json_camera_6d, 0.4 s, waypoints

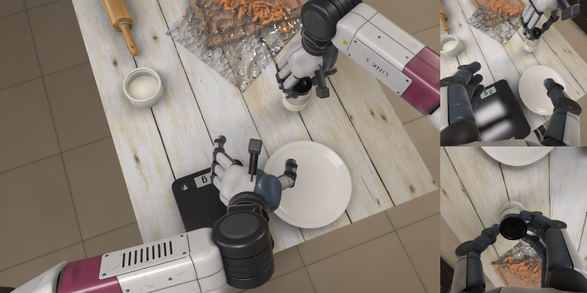R 176 -139 806, 1 32 95, -98 19 -6, 43, tips 0 -31 145, 23 19 146, 0 29 146, -23 19 146. L 62 23 664, 14 -44 89, 98 17 -7, 110, tips 0 65 145, 23 -63 146, 0 -63 146, -23 -62 147. Camera 830, -1 -32 -95
{"right": {"position": [0.176, -0.139, 0.806], "rotation": [0.195, 0.927, -0.320, -0.981, 0.187, -0.057], "gripper": 0.043, "thumb": [0.000, -0.031, 0.145], "index": [0.023, 0.019, 0.146], "middle": [0.000, 0.029, 0.146], "ring": [-0.023, 0.019, 0.146]}, "left": {"position": [0.062, 0.023, 0.664], "rotation": [0.125, -0.879, -0.460, 0.983, 0.174, -0.066], "gripper": 0.110, "thumb": [0.000, 0.065, 0.145], "index": [0.023, -0.063, 0.146], "middle": [0.000, -0.063, 0.146], "ring": [-0.023, -0.062, 0.147]}}

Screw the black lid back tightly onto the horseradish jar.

{"right": {"position": [0.178, -0.135, 0.822], "rotation": [0.196, 0.928, -0.317, -0.981, 0.188, -0.057], "gripper": 0.028, "thumb": [0.000, 0.001, 0.134], "index": [0.023, 0.003, 0.140], "middle": [0.000, 0.009, 0.139], "ring": [-0.023, 0.003, 0.140]}, "left": {"position": [0.062, 0.023, 0.658], "rotation": [0.123, -0.886, -0.447, 0.983, 0.172, -0.069], "gripper": 0.110, "thumb": [0.000, 0.065, 0.145], "index": [0.023, -0.064, 0.147], "middle": [0.000, -0.063, 0.147], "ring": [-0.023, -0.063, 0.147]}}
